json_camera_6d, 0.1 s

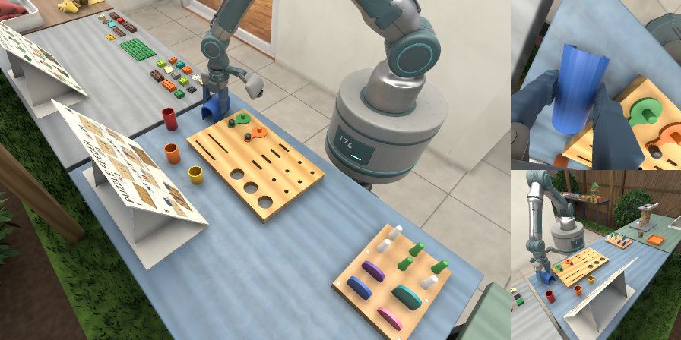R -123 -226 1072, -1 64 77, 89 35 -29, 55. Base. Camera 729, 1 -63 -78
{"arm": {"position": [-0.123, -0.226, 1.072], "rotation": [0.456, -0.684, 0.569, 0.890, 0.355, -0.286], "gripper": 0.055}, "base": [0.000, 0.000, 0.000]}

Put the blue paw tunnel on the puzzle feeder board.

{"arm": {"position": [-0.123, -0.226, 1.072], "rotation": [0.456, -0.684, 0.570, 0.890, 0.355, -0.286], "gripper": 0.046}, "base": [0.000, 0.000, 0.000]}
